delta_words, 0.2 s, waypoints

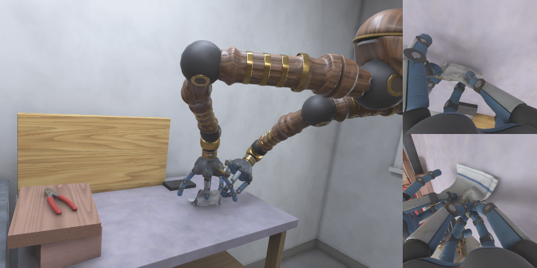R 144 436 1137, -58 68 -45, 82 50 -30, 1, tips 0 -9 180, 10 -1 180, -2 11 179, -14 4 179. L 72 436 1078, 7 99 15, -10 16 -98, 0, tips 0 0 179, 116 0 177, -1 -19 181, -115 0 177. Camera 1385, 2 16 99, 99 -11 0

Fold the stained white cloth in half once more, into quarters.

R right 10 down 15 near 14 tipaway 0 close 1t500533476i456501463m502457463r543496464 L right 10 down 16 near 14 tipaway 0t500469478i500500500m501547462r499500500
